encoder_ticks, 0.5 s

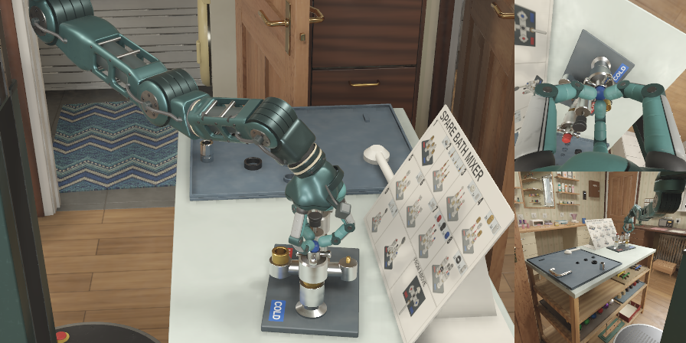R joints 46 71 35 26 -75 139, 565 -436 150, 0 0 -100, -100 9 0, 13, tips 0 -15 136, 13 8 136, -13 8 136. Torso joints 606. Base. Camera 467 -1632 956, 0 88 -48, 100 -1 -1
2571,2857,2442,2343,1198,3632,13,0,-15,136,13,8,136,-13,8,136,606,0,0,2048

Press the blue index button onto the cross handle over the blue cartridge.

2571,2856,2452,2340,1188,3637,0,0,0,125,-7,-4,119,6,-5,119,606,0,0,2048
